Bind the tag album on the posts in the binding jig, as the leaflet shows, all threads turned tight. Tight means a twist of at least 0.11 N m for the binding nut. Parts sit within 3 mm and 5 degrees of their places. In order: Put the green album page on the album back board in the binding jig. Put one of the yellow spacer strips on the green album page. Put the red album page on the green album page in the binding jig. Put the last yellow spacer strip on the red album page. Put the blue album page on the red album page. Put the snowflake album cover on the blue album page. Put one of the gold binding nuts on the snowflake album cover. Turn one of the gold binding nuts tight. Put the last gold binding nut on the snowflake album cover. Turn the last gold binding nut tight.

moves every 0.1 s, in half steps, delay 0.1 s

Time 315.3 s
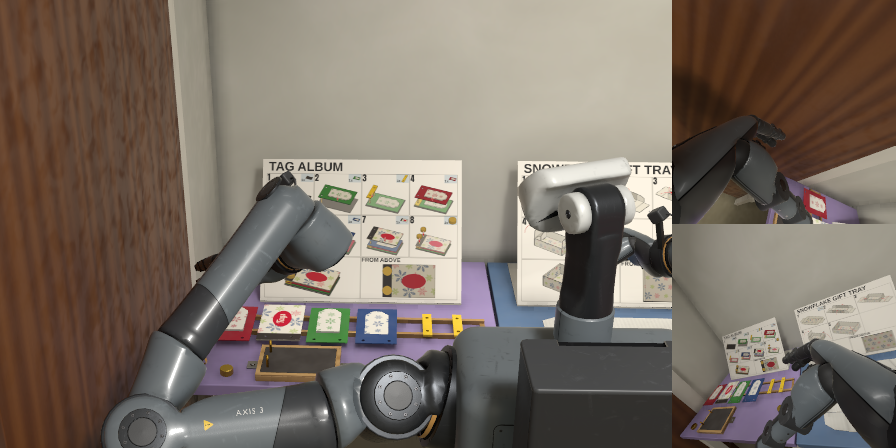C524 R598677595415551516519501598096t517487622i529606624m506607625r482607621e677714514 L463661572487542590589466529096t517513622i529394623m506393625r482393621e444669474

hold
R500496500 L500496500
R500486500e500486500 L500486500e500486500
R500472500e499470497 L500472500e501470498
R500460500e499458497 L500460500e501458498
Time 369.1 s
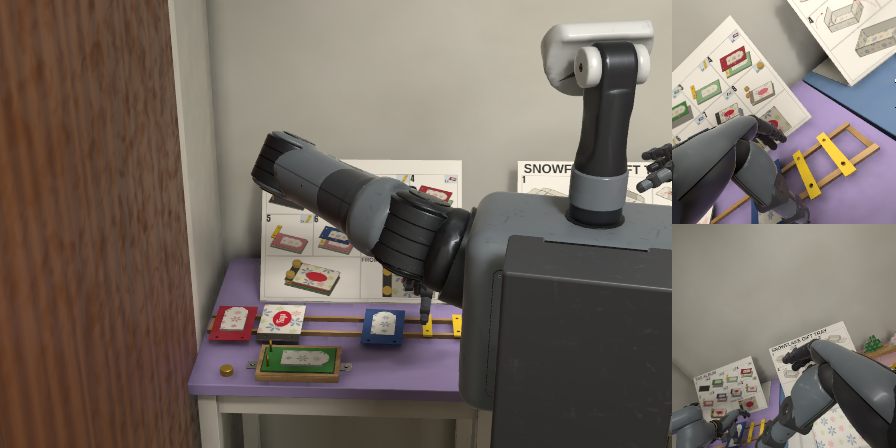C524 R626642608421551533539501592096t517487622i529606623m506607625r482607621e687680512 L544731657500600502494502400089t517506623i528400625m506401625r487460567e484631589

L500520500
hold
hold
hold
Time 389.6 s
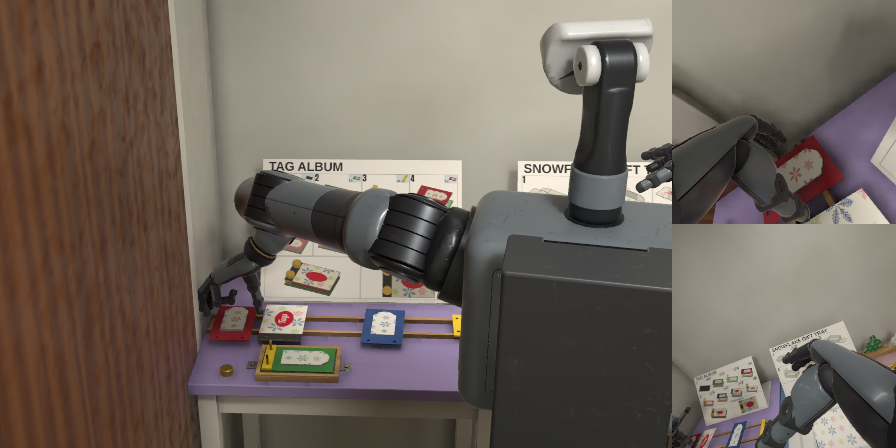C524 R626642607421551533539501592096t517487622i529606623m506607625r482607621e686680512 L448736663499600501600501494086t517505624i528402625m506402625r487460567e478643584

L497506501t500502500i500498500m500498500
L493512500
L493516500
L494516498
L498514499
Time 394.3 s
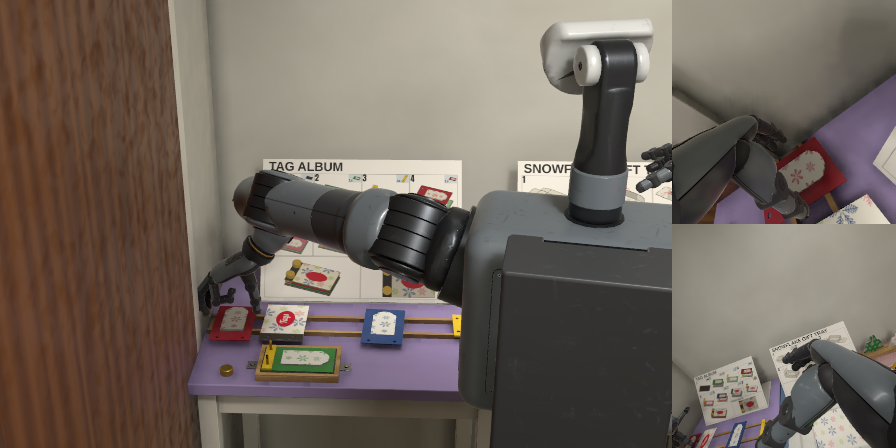C524 R626642608421551533539501592096t517487622i529606623m506607625r482607621e686680512 L447735663499600501600501494088t517505624i528401625m506401625r487460566e478643584

L503502499
L503502499
hold
L501500498
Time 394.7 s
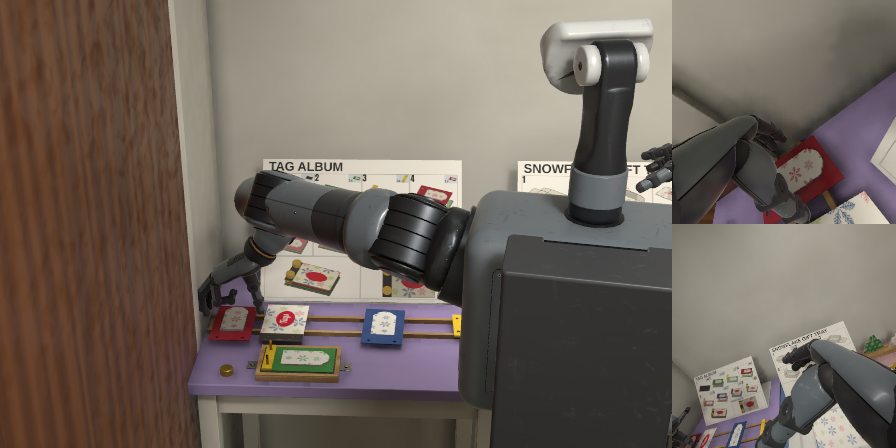C524 R626642607421551533539501592096t517487622i529606623m506607625r482607621e686680512 L448736663499600501600501494089t517506623i528401625m506400625r487460566e478643584

hold
hold
hold
L497506501
L492512502
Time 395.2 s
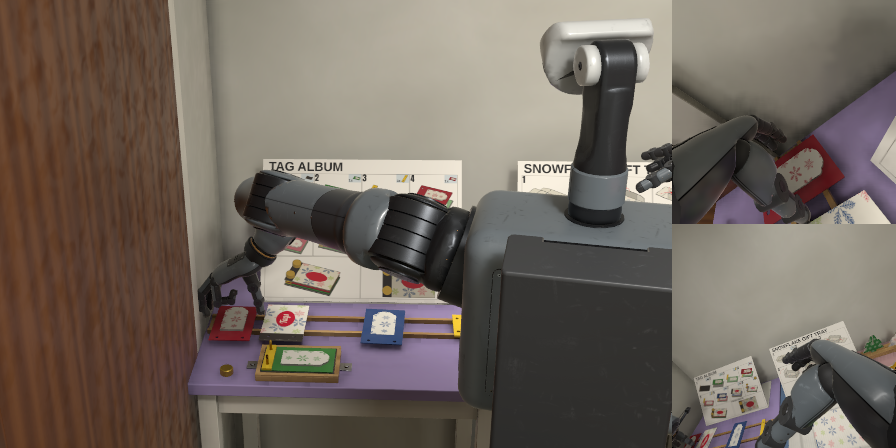C524 R626642607421551533539501592096t517487622i529606623m506607625r482607621e686680512 L448736663499600501600501494089t517506623i528401625m506400625r487460566e478644584

L492514502
L493514500
L497516501
L497512501
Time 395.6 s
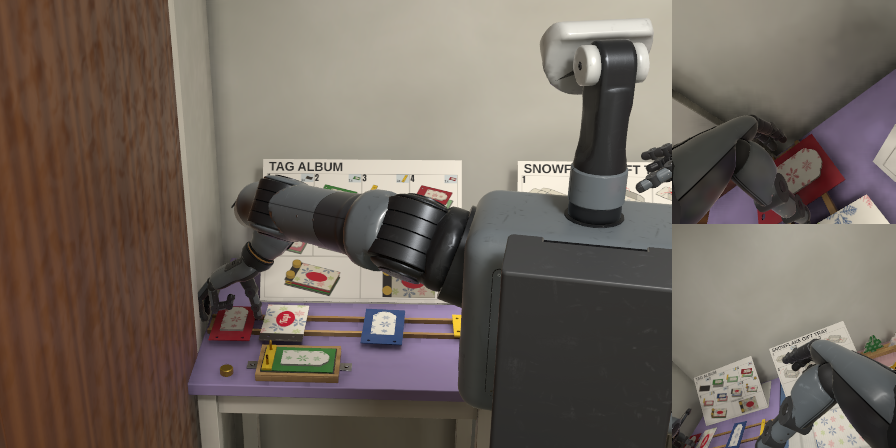C524 R626642607421551533539501592096t517487622i529606623m506607625r482607621e686680512 L446739663499600501600501494089t517506623i528401625m506401625r487460566e480646585

L498510499
L498508499
hold
Lm500499499
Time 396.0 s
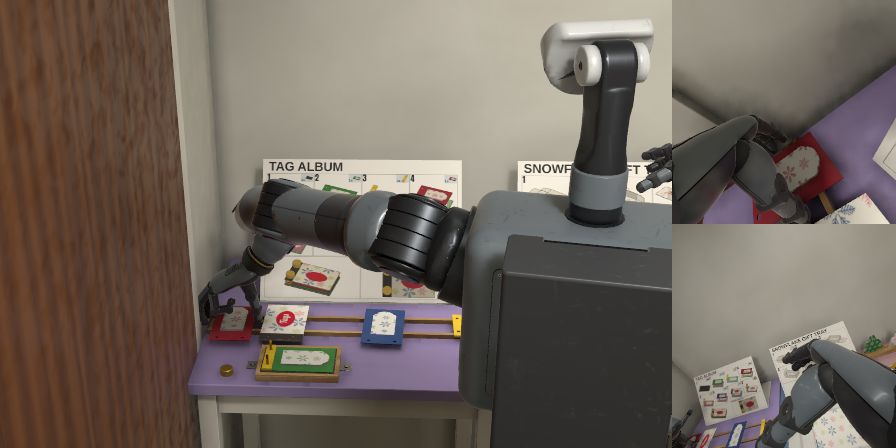C524 R626642607421551533539501592096t517487622i529606623m506607625r482607621e686680512 L446741663499600501600501494089t517506623i528401625m506401625r487460566e481647585

hold
Lm500498499
Lt500502500i500498500m500495500
L500496500t500504500i500496500m500493500
L500492500m500492500
L500492500m500494499
L501496498
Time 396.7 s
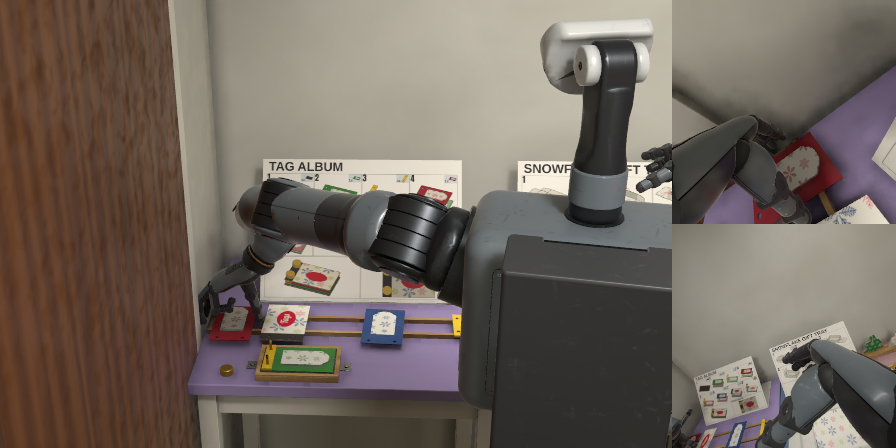C524 R626642608421551533539501592096t517487622i529606623m506607625r482607621e686680512 L447740663499600501600501494096t517509623i529397624m506396625r487460566e480647585

L503498499
hold
hold
Lt500499501i500502501m500501500
L498500499m500502500
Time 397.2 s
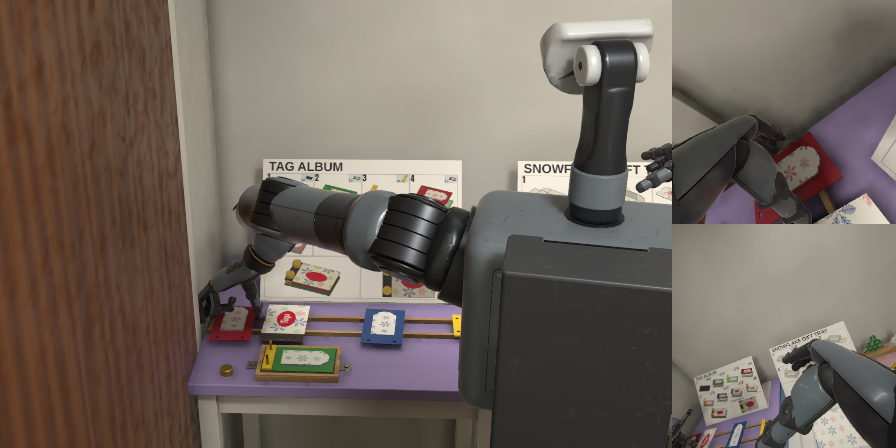C524 R626642608420551533539501592096t517487622i529606623m506607625r482607621e686680512 L447740663499600501600501494096t516510623i529397625m506395624r487460566e480646585

L497502501m500503500
L498504499
L500506500m500502500
L500506500
